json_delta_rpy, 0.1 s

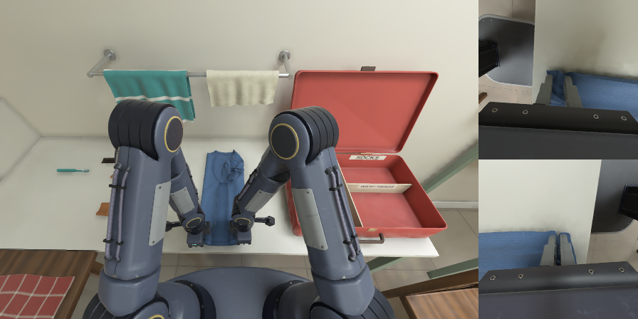R 309 -12 17, 0 1 -100, -100 -6 0, 6. L 301 144 17, 0 0 -100, 100 5 0, 18. Base. Head 0 50. Camera 49 0 776, 64 0 -77, 0 -100 0

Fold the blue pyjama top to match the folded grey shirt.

{"right": {"position": {"x": 0.2, "y": -0.6, "z": 0.7}, "grip": 0.06}, "left": {"position": {"x": 0.9, "y": 0.0, "z": -1.0}, "rotation": {"roll": 0.0, "pitch": -0.3, "yaw": -0.1}, "grip": 0.09}}
